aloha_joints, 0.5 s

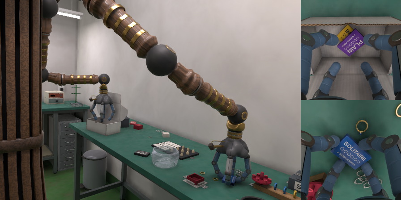R joints 67 51 -90 48 59 -65 -34, 611 -653 838, 0 0 -100, 92 38 0, 70, tips 0 -43 178, 34 1 177, 0 46 179, -32 0 177. L joints -87 -32 66 109 29 -94 -6, 490 303 918, 0 0 -100, -85 53 0, 75, tips 0 47 179, 46 0 179, 0 -47 179, -47 0 179. Torso joints 618. Base. Camera -260 -1122 1270, 64 76 -12, 77 -63 6
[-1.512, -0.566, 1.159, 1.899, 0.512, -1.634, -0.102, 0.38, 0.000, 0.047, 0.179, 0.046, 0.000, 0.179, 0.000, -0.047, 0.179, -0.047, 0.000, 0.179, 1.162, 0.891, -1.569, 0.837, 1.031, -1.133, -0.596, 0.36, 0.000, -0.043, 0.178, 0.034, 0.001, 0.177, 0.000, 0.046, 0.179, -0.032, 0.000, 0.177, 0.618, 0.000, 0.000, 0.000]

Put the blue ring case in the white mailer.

[-1.433, -0.608, 1.071, 2.031, 0.526, -1.685, -0.042, 0.38, 0.000, 0.047, 0.179, 0.046, 0.000, 0.179, 0.000, -0.047, 0.179, -0.047, 0.000, 0.179, 1.267, 0.943, -1.602, 1.054, 1.017, -1.255, -0.502, 0.28, 0.000, -0.036, 0.176, 0.027, 0.001, 0.175, -0.001, 0.032, 0.175, -0.027, 0.001, 0.175, 0.618, 0.000, 0.000, 0.000]
